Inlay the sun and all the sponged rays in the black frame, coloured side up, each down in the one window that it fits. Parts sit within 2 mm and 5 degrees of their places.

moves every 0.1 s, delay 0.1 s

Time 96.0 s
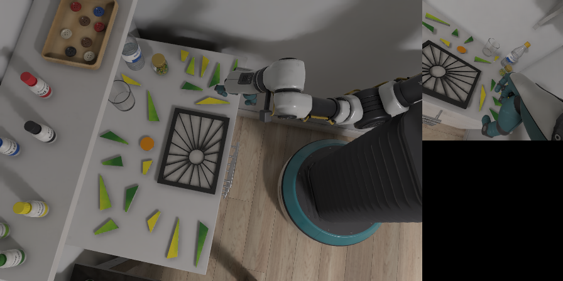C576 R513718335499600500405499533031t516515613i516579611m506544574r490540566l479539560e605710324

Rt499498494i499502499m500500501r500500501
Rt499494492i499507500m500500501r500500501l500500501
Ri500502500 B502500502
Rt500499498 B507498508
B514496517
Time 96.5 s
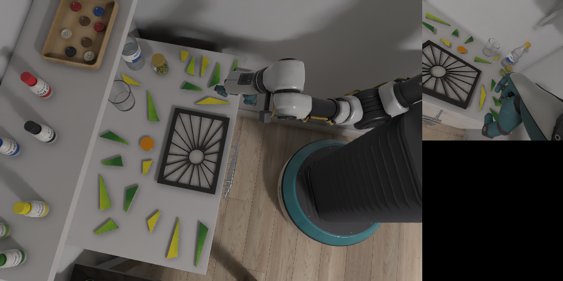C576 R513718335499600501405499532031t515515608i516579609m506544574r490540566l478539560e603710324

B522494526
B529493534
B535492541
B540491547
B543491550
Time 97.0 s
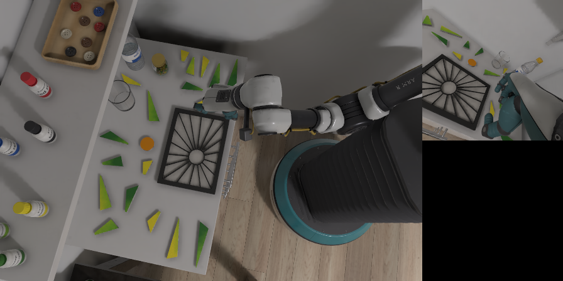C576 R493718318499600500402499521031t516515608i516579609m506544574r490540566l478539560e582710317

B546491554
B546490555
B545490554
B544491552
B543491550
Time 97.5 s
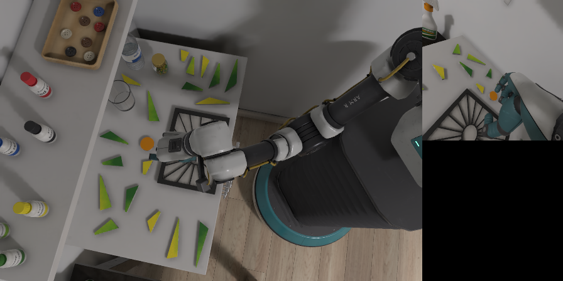C576 R465718284499600500400499500031t516515608i516579609m506544574r490540566l478539560e553710301

B539491545
B533492539
B527494533
B520496524
B513497516
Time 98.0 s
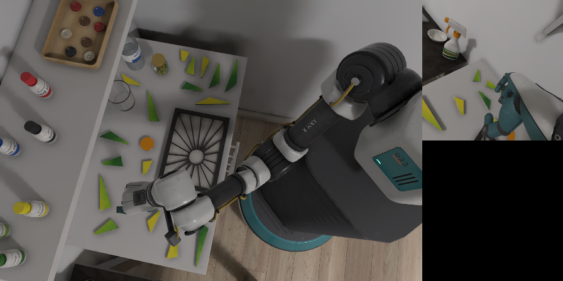C576 R449718256499600500401499485031t516515608i516579609m506544574r490540566l478539560e535711287

hold
hold
hold
hold
hold
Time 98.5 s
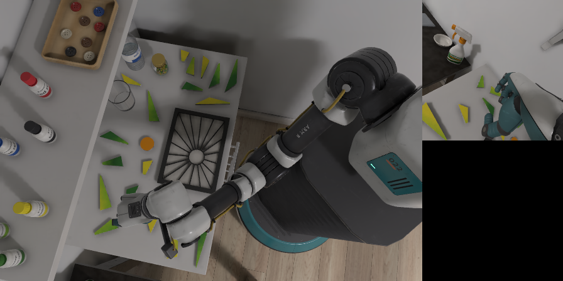C576 R449717253499600500401499483031t516515608i516579609m506544574r490540566l478539560e534711286

hold
hold
hold
hold
R501504511500501500500
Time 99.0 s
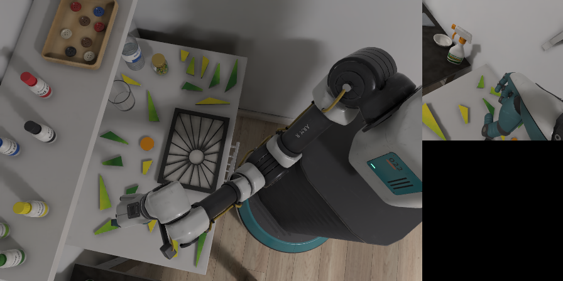C576 R448718252499600500401499483031t516515608i516579609m506544574r490540566l478539560e534710286

R499511523500502501500
R497519539500504501500
R497524549500505501500
R497527555500505501500
R497528556500505501500
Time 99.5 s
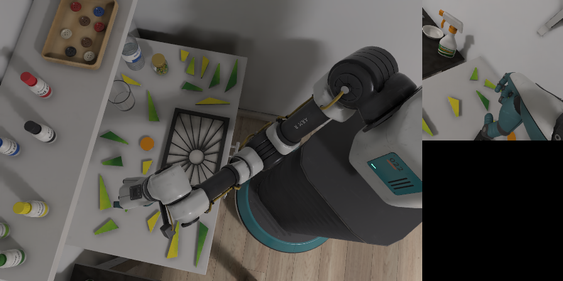C576 R446727269498600500401498489031t516515608i516579609m506544574r490540566l478539560e535716307

R496528555500505501500
R496528555500505501500
R496528554500505502500
R497530555500505502500
R497533552500505501500
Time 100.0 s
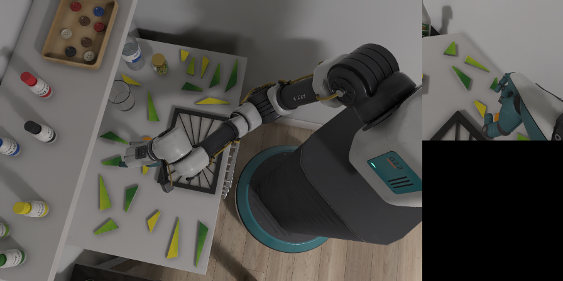C576 R444743299495600500400495498031t516515608i516579609m506544574r490540566l478539560e538714341

R497533545500505501500
R498525529
R500516513
R500506502
hold
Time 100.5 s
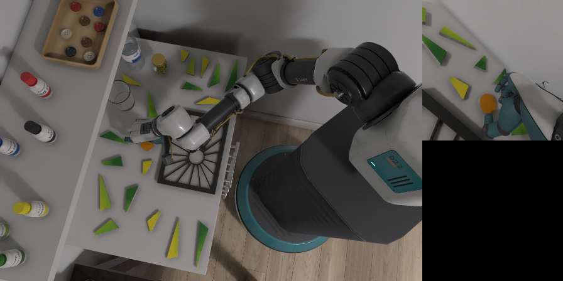C576 R443754313495600500400495503031t516515608i516579609m506544574r490540566l478539560e540710352

hold
hold
hold
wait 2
R500498498
hold
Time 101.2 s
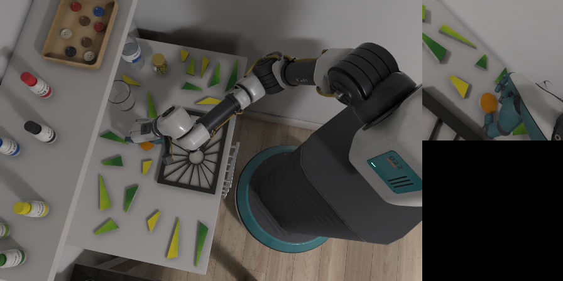C576 R443755313495600500400495503031t516515608i516579609m506544574r490540566l478539560e540710352

R500499499
hold
hold
R500503500
R499507501
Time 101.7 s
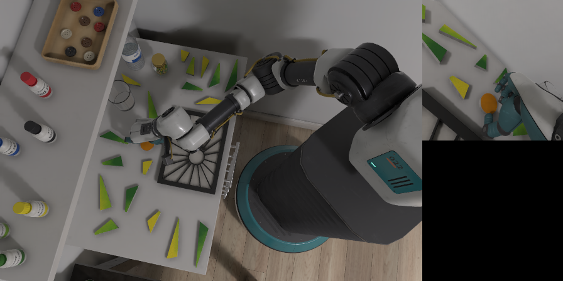C576 R442755312495600500400495503031t516515608i516579609m506544574r490540566l478539560e540711351

R499509501
R500507500
R500504499
R500502499
hold
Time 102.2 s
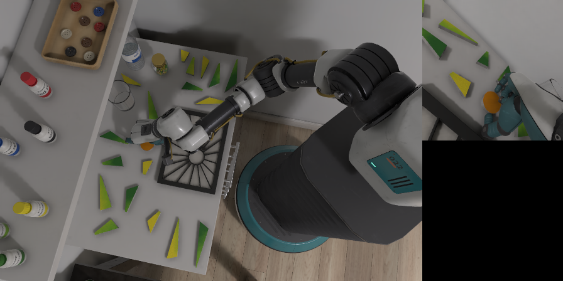C576 R442759313495600500400495503031t516515608i516579609m506544574r490540566l478539560e541711350

hold
Rt501504499i501495499
Rt501505499
hold
Rt500501500
Rt500502499i500496499m500500499r500500499l501500499
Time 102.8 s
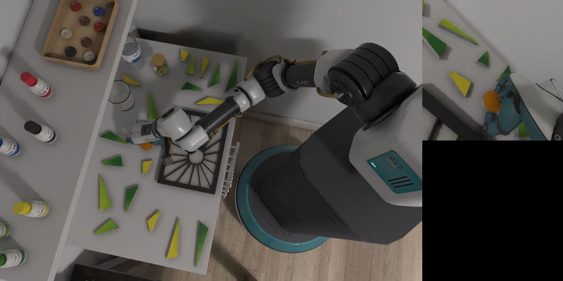C576 R442759313495600500400495503026t516518607i516574608m506544574r490540566l479539559e541712350

Rt500505499i500494498m500500497r500500497l501500497
Rt501507499i501493498
Rt500506499m500500497r500500497
Rt500507498i501493498m500500497r500500497l500500498
Rm500500497l500500498
Rm500500497r500500497l501500498
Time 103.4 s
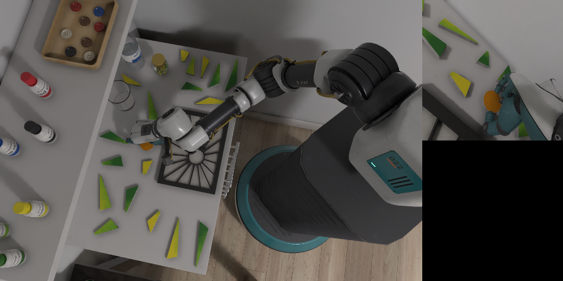C576 R442759313495600500400495503025t516519607i516574607m506544569r490540561l479540555e541712350

Rm500500497r500500497l501501498
R501492499
R502482499m500500497r500501497l500500498
R511476497501500500500m500500497l500500498
R525476493503500500500
R540483488505500500500
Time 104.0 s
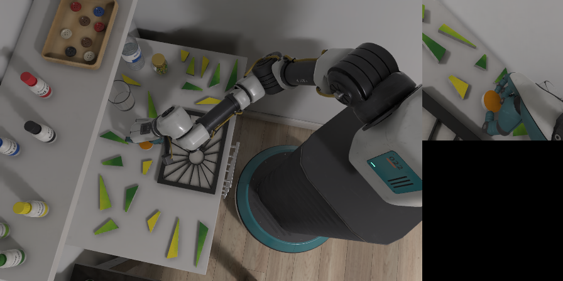C576 R444753312495600501400495503025t516519607i516574607m506544564r491541557l479540552e542710353

R550491485506500500500m500501499r499501499l500501499
R555497484507500499500
R557500484508500499500
R555502484508500499500r500502499
R551504485507500500500
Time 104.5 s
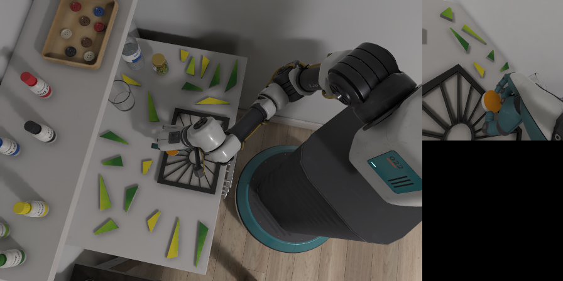C576 R472750305495599514400494502025t516519607i516574607m506545563r490542556l478541551e564720342

R539504488505500500500
R522504493
R508503497501500499500
hold
hold
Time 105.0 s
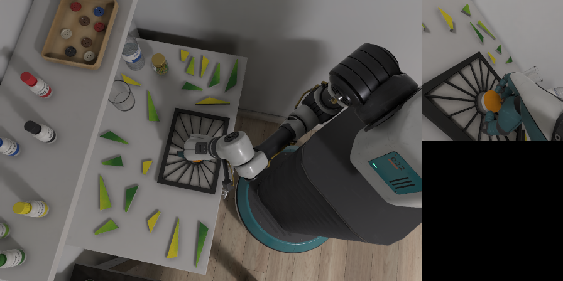C576 R483752302495598518400495502025t516519607i516574607m506545563r490543556l478541551e578722333

hold
hold
hold
hold
R500501498
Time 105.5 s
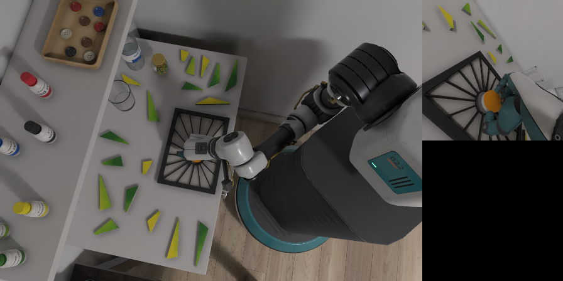C576 R483752302495598518400495502025t516519607i516574607m506545563r490543556l478541551e577722333

R500503498
R500504498
R500504499
R501503498
R501502497
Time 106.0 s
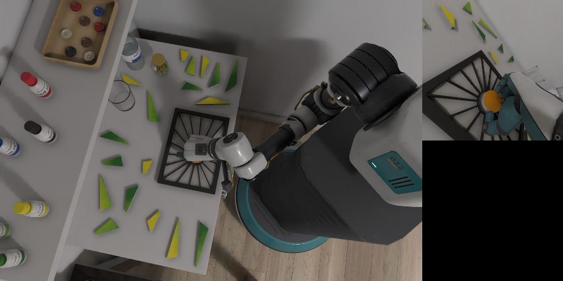C576 R483754302495598518400495502025t516519607i516574607m506545563r490543556l478541551e578722332

R500500497499500500500
R500500497496500500500
R500500499492500500500
R500502500489500500500
R500502501489500501500
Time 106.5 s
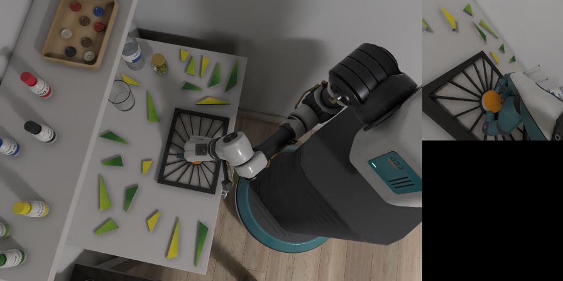C576 R483755301495599511400495502025t516519607i516574607m506545563r490543556l478541551e578721337

R500501500490500501500t501504499i501495499
Rt500501500i500498500
Rt499499500i500501500
Rt499497502i500503500
Rt500496502
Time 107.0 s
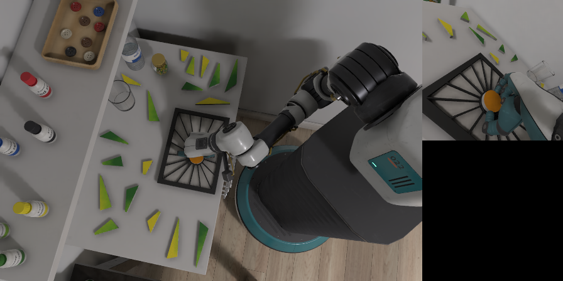C576 R483755301494600500400494503026t515519606i516576608m506545563r490543556l478541551e577719344

hold
R501501500t500496502
hold
Rt500495502
hold
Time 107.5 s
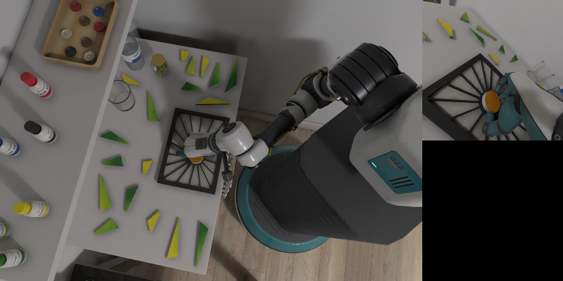C576 R483755301494600500400494503028t515518607i516578608m506545563r490543556l478541551e577719344

Rt500494502
hold
Rt500494502
hold
Rt500494502
hold
Rt500494502
Rt500494502
R501499499
R501492499
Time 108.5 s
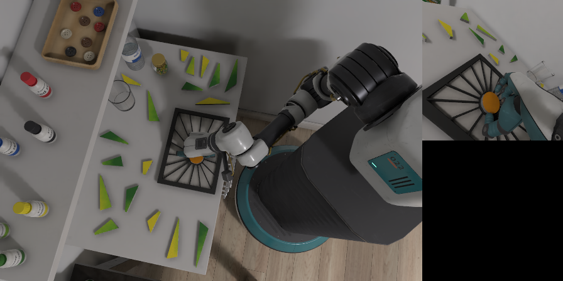C576 R483755301494600500400494503031t515515608i516578608m506545563r490543556l478541551e577719344

R491487493502501500500t502508499i500495500m500499511r500497510l500498509
R476485483505502500500t502513497
R460489473508504500500i500495500r500498509
R449493465510505499500i501495500
R444497462511505499500t499496499i500497499l501500500
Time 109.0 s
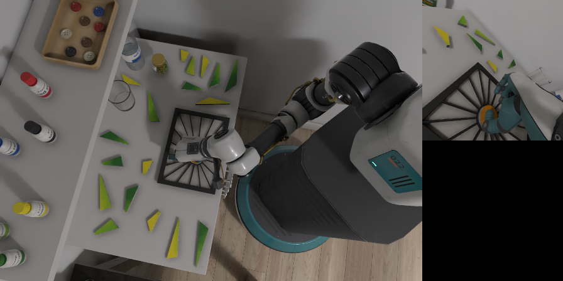C576 R472750295495600508400495506019t517523607i517573608m506544574r490540566l478539560e563723325

R443498462511505499500t499497500i500497500
R446499464510505499500t500500499i500499500
R448499466510505500500t501502500
R452501469509504500500t500501500i500499500
R458504473508503500500t500502499i500496499m500500499r500500499l500500499
